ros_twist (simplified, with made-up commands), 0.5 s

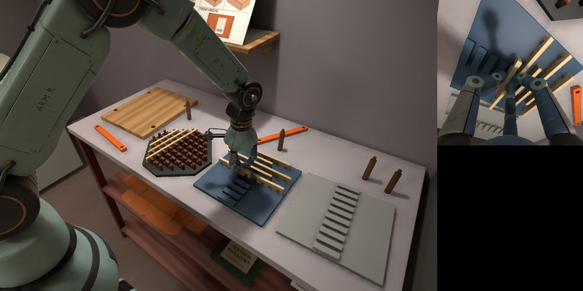R 468 -169 917, 0 0 -100, 100 7 0, 4, tips 0 -15 147, 6 5 146, -6 5 145. Camera -14 -469 1455, 61 48 -63, 60 -80 -3

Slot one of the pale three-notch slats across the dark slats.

twist: {linear: {x: 0.000, y: 0.245, z: 0.008}, angular: {x: 0.02, y: 0.01, z: 0.95}}
gripper: {position: 0.000}
thumb: {thumb_x: 0.000, thumb_y: 0.000, thumb_z: 0.000}
index: {index_x: 0.002, index_y: -0.003, index_z: -0.001}
middle: {middle_x: 0.000, middle_y: 0.000, middle_z: 0.000}
